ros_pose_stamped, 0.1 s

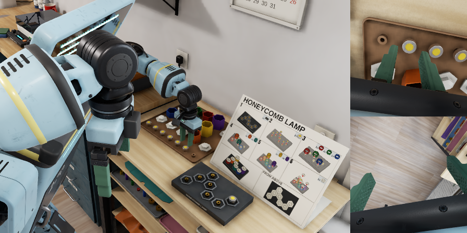R 350 -254 500, 0 0 -100, 0 100 0, 110. L 421 420 57, 0 -1 -100, -76 65 -1, 33. Base. Camera 509 -712 927, -10 83 -55, 99 15 4
right_pose: {position: {x: 0.3495, y: -0.2543, z: 0.4996}, orientation: {x: 0.000, y: 1.000, z: 0.001, w: 0.000}}
right_gripper: {position: 0.1100}
left_pose: {position: {x: 0.4214, y: 0.4195, z: 0.0573}, orientation: {x: 0.420, y: -0.908, z: 0.003, w: 0.000}}
left_gripper: {position: 0.0332}
base: {forward: 0.0000, left: 0.0000, turn_left: 0.000}

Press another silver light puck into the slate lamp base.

right_pose: {position: {x: 0.3495, y: -0.2542, z: 0.4996}, orientation: {x: 0.000, y: 1.000, z: 0.001, w: 0.000}}
left_pose: {position: {x: 0.4214, y: 0.4195, z: 0.0503}, orientation: {x: 0.420, y: -0.908, z: 0.002, w: 0.000}}
